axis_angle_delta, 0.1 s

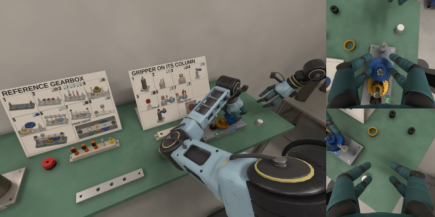R 438 -279 110, 41 27 -87, 55 -84 0, 39, tips 19 -28 131, 19 28 131, -19 28 131, -19 -28 131. L 440 -101 89, 7 -50 -86, -99 -13 0, 36, tips 19 26 131, 19 -26 131, -19 -27 131, -19 27 131. Base. Camera 71 406 588, 70 -27 -66, -38 -93 -3

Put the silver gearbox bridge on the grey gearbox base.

right position: 0.0 0.0 0.0; rotation: -0.99 -0.16 0.02 0.1; gripper: 4.0; thumb: 0.0 0.0 0.0; index: 0.0 0.0 0.0; middle: 0.0 0.0 0.1; ring: 0.0 0.0 0.0
left position: 0.0 0.0 1.2; rotation: -0.27 0.36 0.89 1.1; gripper: 3.6; thumb: 0.0 0.0 0.0; index: 0.0 0.0 0.0; middle: 0.0 0.0 0.0; ring: 0.0 0.0 0.0
base: 0.0 0.0 0.0
